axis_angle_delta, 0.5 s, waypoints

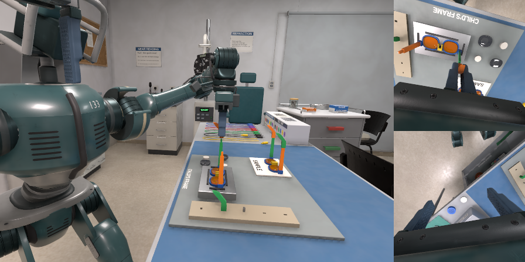R 378 -176 304, 0 0 -100, 0 100 0, 110. L 366 312 151, 0 0 -100, -49 87 0, 7. Base. Camera 662 -257 300, -55 81 -23, 82 57 3

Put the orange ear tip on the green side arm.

left position: 0.0 0.0 -2.4; gripper: 0.0
